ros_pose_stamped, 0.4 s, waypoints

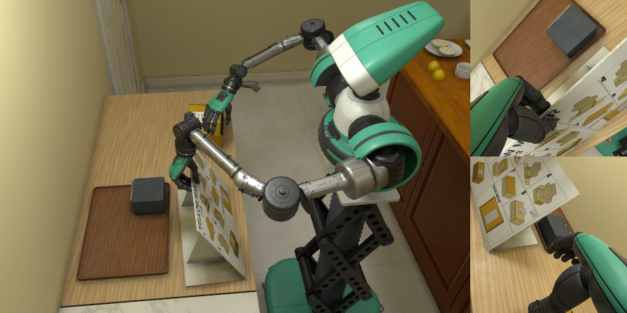R 410 -310 1069, 11 10 -99, 69 71 15, 83, tips 15 -2 124, 21 96 126, 4 96 126, -13 96 122, -27 93 108. L 516 37 1129, -50 5 -87, -86 8 50, 0, tips 13 -41 123, 18 -53 124, 3 -52 125, -13 -50 121, -27 -49 109. Base. Camera 504 1053 2126, -8 -74 -66, -99 11 0
right_pose: {position: {x: 0.4098, y: -0.3103, z: 1.0687}, orientation: {x: 0.377, y: 0.923, z: 0.066, w: 0.030}}
right_gripper: {position: 0.0830}
right_thumb: {thumb_x: 0.0150, thumb_y: -0.0024, thumb_z: 0.1244}
right_index: {index_x: 0.0214, index_y: 0.0956, index_z: 0.1256}
right_middle: {middle_x: 0.0038, middle_y: 0.0957, middle_z: 0.1256}
right_ring: {ring_x: -0.0126, ring_y: 0.0962, ring_z: 0.1217}
right_little: {little_x: -0.0269, little_y: 0.0931, little_z: 0.1077}
left_pose: {position: {x: 0.5157, y: 0.0367, z: 1.1294}, orientation: {x: 0.650, y: -0.714, z: -0.192, w: 0.175}}
left_gripper: {position: 0.0000}
left_thumb: {thumb_x: 0.0130, thumb_y: -0.0406, thumb_z: 0.1232}
left_index: {index_x: 0.0177, index_y: -0.0533, index_z: 0.1244}
left_middle: {middle_x: 0.0032, middle_y: -0.0520, middle_z: 0.1250}
left_ring: {ring_x: -0.0129, ring_y: -0.0502, ring_z: 0.1207}
left_little: {little_x: -0.0274, little_y: -0.0492, little_z: 0.1088}
base: {forward: 0.0000, left: 0.0000, turn_left: 0.000}

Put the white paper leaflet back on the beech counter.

right_pose: {position: {x: 0.4095, y: -0.3101, z: 1.0689}, orientation: {x: 0.377, y: 0.923, z: 0.066, w: 0.030}}
right_gripper: {position: 0.0827}
right_thumb: {thumb_x: 0.0150, thumb_y: -0.0023, thumb_z: 0.1244}
right_index: {index_x: 0.0214, index_y: 0.0958, index_z: 0.1256}
right_middle: {middle_x: 0.0038, middle_y: 0.0959, middle_z: 0.1256}
right_ring: {ring_x: -0.0125, ring_y: 0.0964, ring_z: 0.1217}
right_little: {little_x: -0.0279, little_y: 0.0957, little_z: 0.1061}
left_pose: {position: {x: 0.5242, y: 0.0373, z: 1.1253}, orientation: {x: 0.654, y: -0.714, z: -0.186, w: 0.169}}
left_thumb: {thumb_x: 0.0160, thumb_y: -0.0665, thumb_z: 0.1112}
left_index: {index_x: 0.0194, index_y: -0.0386, index_z: 0.1178}
left_middle: {middle_x: 0.0047, middle_y: -0.0444, middle_z: 0.1212}
left_ring: {ring_x: -0.0123, ring_y: -0.0476, ring_z: 0.1195}
left_little: {little_x: -0.0275, little_y: -0.0492, little_z: 0.1088}
base: {forward: 0.0000, left: 0.0001, turn_left: 0.000}
